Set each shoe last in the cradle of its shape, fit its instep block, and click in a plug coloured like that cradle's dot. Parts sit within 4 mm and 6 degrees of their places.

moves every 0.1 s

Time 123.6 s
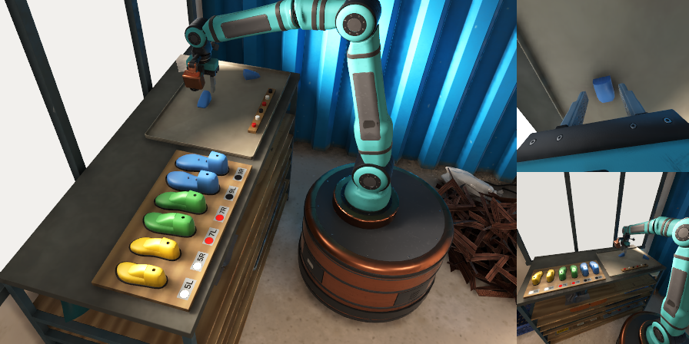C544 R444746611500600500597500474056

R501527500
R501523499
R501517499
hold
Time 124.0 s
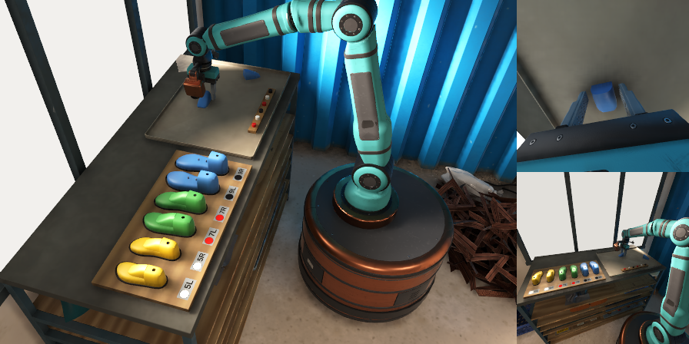C544 R443754611500600500597500474056

R501504500
hold
R501499500500500500468
hold
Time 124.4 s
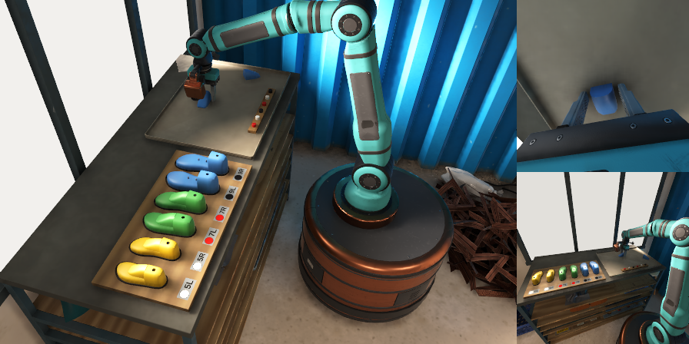C544 R444755611500600500597500474044

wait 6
R500499499
hold
hold
R501488494500501500500
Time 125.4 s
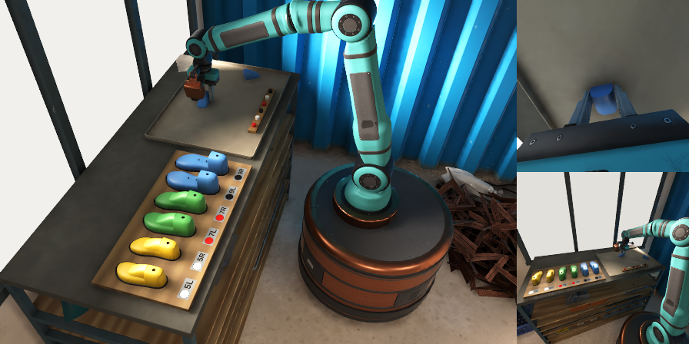C544 R443755610500600500597500474039

R501477487500503500500
R501468468500508500500
R502467450500513500500
R502473433500520500500
